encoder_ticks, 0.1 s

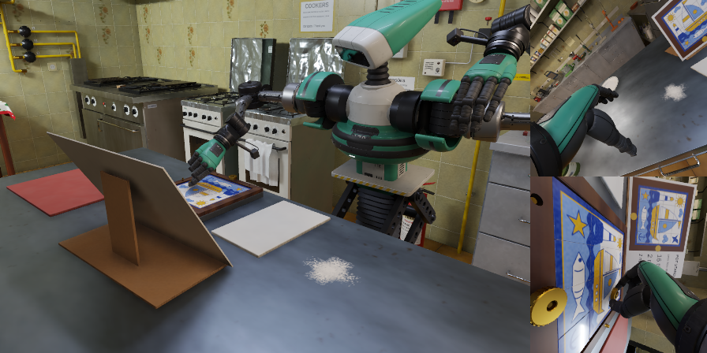R joints 76 90 -77 132 34 -51 10, 501 -343 53, 43 -54 -72, 77 63 -1, 11, tips 15 28 125, 15 64 126, 7 44 65, -10 41 57, -21 41 52. L joints 101 99 -46 126 96 -87 29, 379 366 307, 16 0 -99, -99 0 -16, 96, tips 15 12 123, 21 -106 124, 4 -106 125, -13 -107 122, -28 -104 102. Torso joints 219. Base. Camera 1163 598 468, -68 -65 -34, -69 72 -1
2910,3068,1173,3554,2430,1465,2156,11,15,28,125,15,64,126,7,44,65,-10,41,57,-21,41,52,3203,3177,1528,3478,3136,1053,2379,96,15,12,123,21,-106,124,4,-106,125,-13,-107,122,-28,-104,102,219,0,0,2048

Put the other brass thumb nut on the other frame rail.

2941,3064,1213,3471,2725,1487,2022,0,16,38,122,16,55,123,7,44,64,-10,42,57,-21,41,52,3202,3176,1528,3478,3136,1053,2379,96,15,12,123,21,-106,124,4,-106,125,-13,-107,122,-28,-104,102,219,0,0,2048
